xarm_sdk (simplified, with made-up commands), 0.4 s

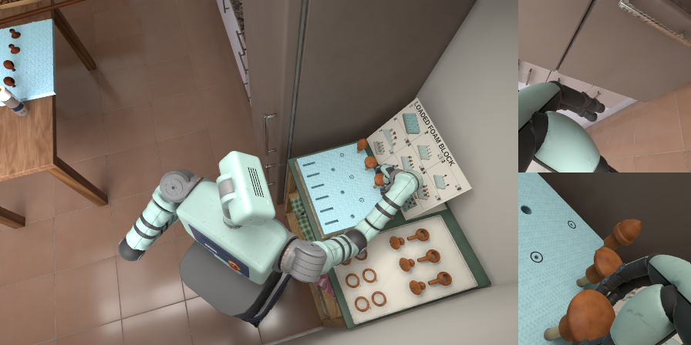R 548 -313 971, 1 -2 -100, 70 71 -1, 46, tips 13 9 105, 20 67 105, 6 67 105. L 83 384 692, 17 29 -94, -98 8 -16, 81, tips 13 10 103, 18 -89 104, 3 -90 105. Base. Camera -155 -249 2216, 33 26 -91, 57 -82 -3
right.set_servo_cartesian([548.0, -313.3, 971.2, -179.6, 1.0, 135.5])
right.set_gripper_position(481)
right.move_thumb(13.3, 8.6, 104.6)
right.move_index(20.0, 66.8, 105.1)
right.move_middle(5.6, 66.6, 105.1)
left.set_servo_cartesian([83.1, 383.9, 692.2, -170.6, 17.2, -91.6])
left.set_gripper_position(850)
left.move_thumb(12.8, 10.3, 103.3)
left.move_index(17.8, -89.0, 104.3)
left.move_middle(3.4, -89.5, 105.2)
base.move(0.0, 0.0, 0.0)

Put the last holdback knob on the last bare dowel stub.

right.set_servo_cartesian([547.7, -314.3, 962.5, -179.6, 1.0, 135.5])
right.set_gripper_position(325)
right.move_thumb(14.1, 25.5, 102.6)
right.move_index(19.0, 58.2, 104.1)
right.move_middle(5.5, 57.2, 103.1)
left.set_servo_cartesian([83.0, 383.8, 692.3, -170.5, 17.3, -91.5])
base.move(0.0, -0.3, 0.0)
